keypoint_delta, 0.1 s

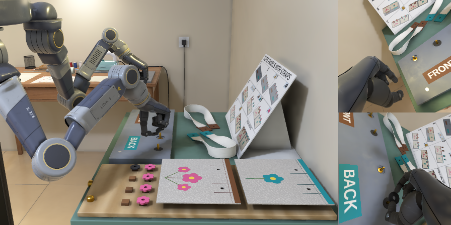R -52 411 1053, 6 100 -7, 68 1 74, 13, tips 18 27 107, 18 65 108, 7 45 62, -10 42 56, -22 42 51. L -132 345 1468, 1 100 0, -100 1 4, 10, tips 16 -29 125, 15 -64 126, 7 -44 74, -10 -41 66, -22 -39 60. Base. Camera 473, 0 30 95, 100 1 0

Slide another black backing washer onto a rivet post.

R509502548513499507495498488t500503499i501494498m500500500r500500500l501499501 L500500500504500500495500501t500500500i500500500m500500499r500500499l500500500 B500500500
